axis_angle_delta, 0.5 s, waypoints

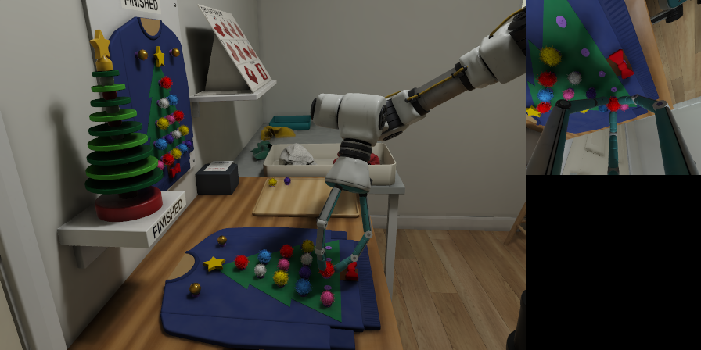R 468 89 885, 23 39 -89, -52 83 22, 22, tips 0 -16 199, 14 8 199, -16 9 199. Base. Camera 466 717 1281, 17 -93 -32, -98 -16 -6

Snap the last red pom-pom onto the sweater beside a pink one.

position: -0.2 0.0 -3.0; gripper: 0.6; thumb: 0.0 0.4 -0.1; index: -0.6 -0.3 -0.2; middle: 0.7 -0.4 -0.2
base: 0.0 0.1 0.0
